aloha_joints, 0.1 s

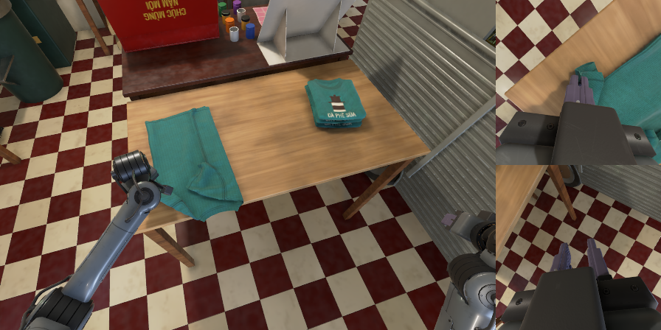R joints 5 11 18 124 21 -99 -10, 475 -461 952, 51 -26 -82, -45 -89 0, 30. L joints 18 25 -21 94 55 -106 28, 519 386 815, 14 26 -95, 91 -41 3, 3. Torso joints 387. Base. Head 8 58. Camera 228 10 1506, 53 7 -85, 14 -99 0
[0.317, 0.444, -0.369, 1.640, 0.962, -1.842, 0.493, 0.04, 0.091, 0.192, 0.316, 2.170, 0.367, -1.721, -0.167, 0.32, 0.387, 0.000, 0.000, 0.000, 0.139, 1.011]

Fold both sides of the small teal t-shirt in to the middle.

[0.281, 0.481, -0.376, 1.731, 0.959, -1.840, 0.474, 0.00, 0.091, 0.192, 0.315, 2.170, 0.367, -1.721, -0.166, 0.32, 0.387, 0.000, 0.000, 0.000, 0.137, 1.011]
